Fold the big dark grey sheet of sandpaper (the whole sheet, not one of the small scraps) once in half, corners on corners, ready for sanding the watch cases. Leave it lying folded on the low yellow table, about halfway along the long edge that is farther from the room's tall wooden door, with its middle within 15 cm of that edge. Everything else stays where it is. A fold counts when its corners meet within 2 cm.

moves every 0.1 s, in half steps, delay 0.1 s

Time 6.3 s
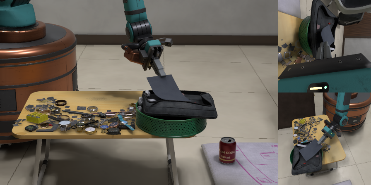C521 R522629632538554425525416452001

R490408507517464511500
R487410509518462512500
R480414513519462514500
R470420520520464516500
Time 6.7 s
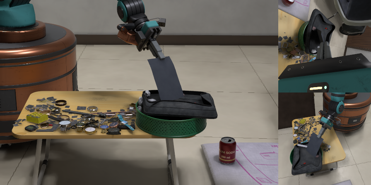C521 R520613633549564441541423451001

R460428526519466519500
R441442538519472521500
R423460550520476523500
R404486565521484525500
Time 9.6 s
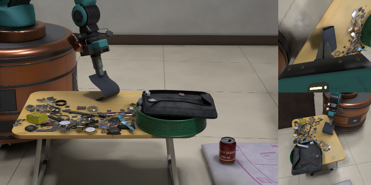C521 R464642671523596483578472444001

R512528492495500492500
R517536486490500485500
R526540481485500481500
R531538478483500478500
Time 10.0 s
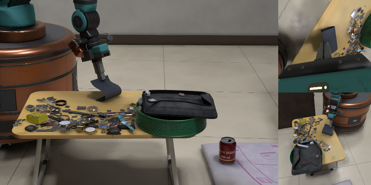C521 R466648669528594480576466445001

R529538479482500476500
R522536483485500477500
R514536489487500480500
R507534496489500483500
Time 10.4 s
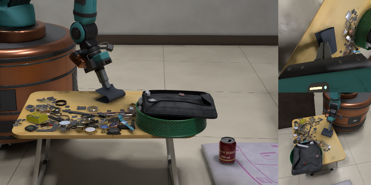C521 R471655666540587471571450449001

R502530499491500489500
R500524500
R500516500498500497500
R500510500
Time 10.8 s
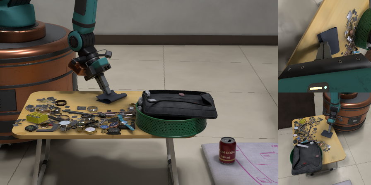C521 R472660665546583467567444452001

hold
hold
hold
hold
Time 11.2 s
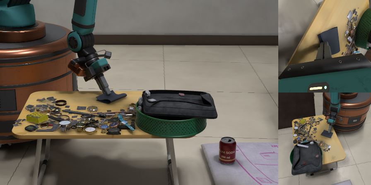C521 R472661665546582467567443452001

R502498499501500502500
R502488499503500505500
R503474498508500512500
R503464498512500518518
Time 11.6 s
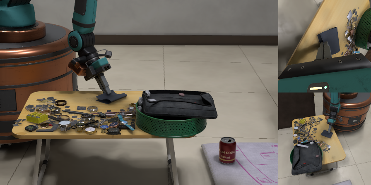C521 R472660665545584468568445451001

R502458499518500524500
R500462500520500527538
R500470500522500531500
R498476501523500532519
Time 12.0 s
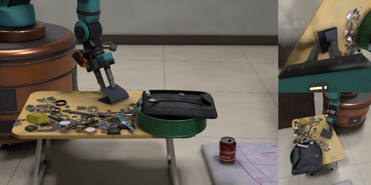C521 R472654665532592477575461446039

R498482501523500532500
R495486503523500532518
R495488503523500532500
R492488505522500531508
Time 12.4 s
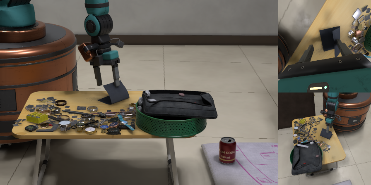C521 R472651665513599491580484442076

R492490505519500526500
R493492504515500519500
R497494502508500512500
hold
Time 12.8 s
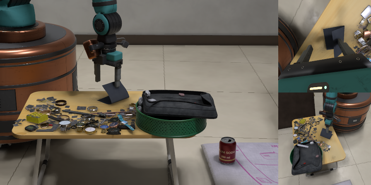C521 R471649666498600502581503442084

R498498501501500502500
hold
hold
hold
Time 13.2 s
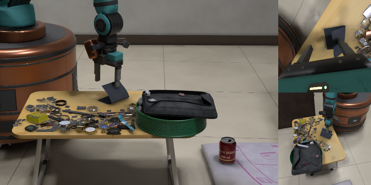C521 R471649666496600503581504442084

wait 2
R505502497
R510508493
R518516488
R522520486
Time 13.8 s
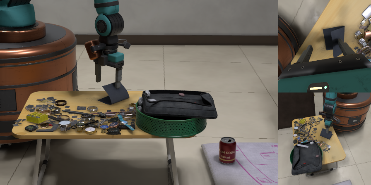C521 R472650665496600503581504442084

R522526486
R518528488
R512530490
R507528493
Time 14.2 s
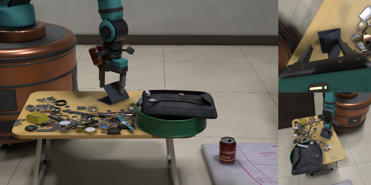C521 R476655663496600503581505442084

R504526495
R503522498
R502514499
R502510499
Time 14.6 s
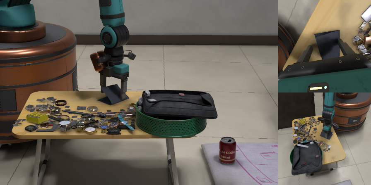C521 R476660662496600503581504442084

hold
R500500500
hold
hold
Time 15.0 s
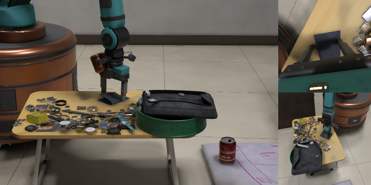C521 R477661662496600503581504442084

hold
R497486499
R495476496
R482466488500504500500
R471470478500508500500
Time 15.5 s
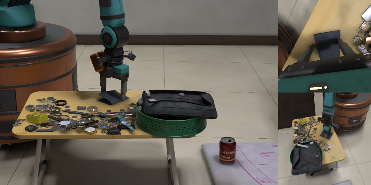C521 R476659662496600503581504442084

R465486472500510500500
R468506476500508500500
R477520484500506500500
R487524492
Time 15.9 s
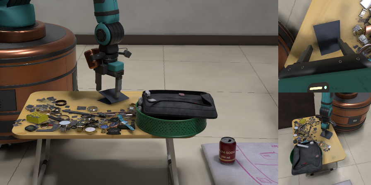C521 R471657658497600503578504438084

R496518498
R498512501
hold
hold
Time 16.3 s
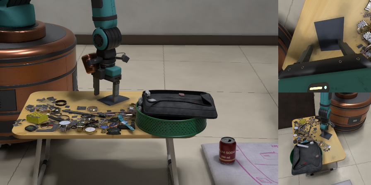C521 R470661657497600503577504437084

R500498500
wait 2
R500490500
R500480500499500498505
R500460500497500495500
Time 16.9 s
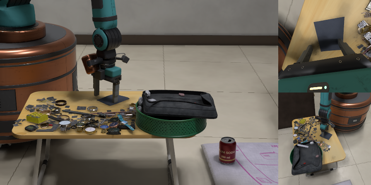C521 R470661657497600503577504437084

R498444501492500491519
R500424500485500484500
R502412499479500475500
R505408497476500470500
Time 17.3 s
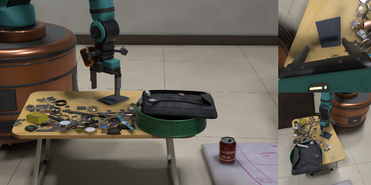C521 R470652657502600498577498437108

R508410495474500467500
R512418492475500469500
R513426491476500470500
R512442492480500477500
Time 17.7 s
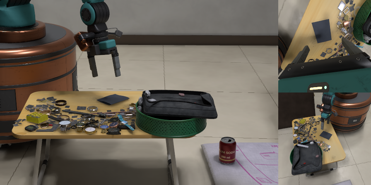C521 R471637656520597484575474439108

R507458496486500483500
R503476498492500491500
hold
hold
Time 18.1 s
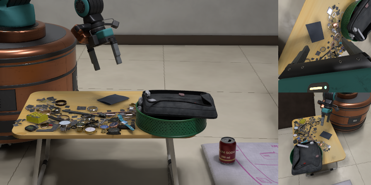C521 R473629655531592475571460442108

hold
hold
hold
hold
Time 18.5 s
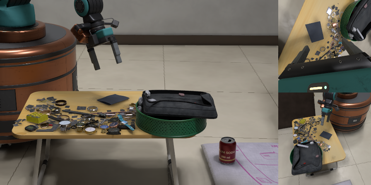C521 R473628655531591474571459442108

hold
hold
hold
hold
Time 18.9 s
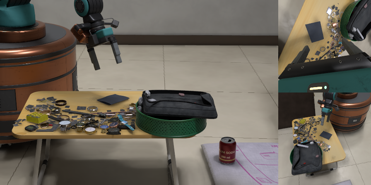C521 R473628655531591474571459442108

done
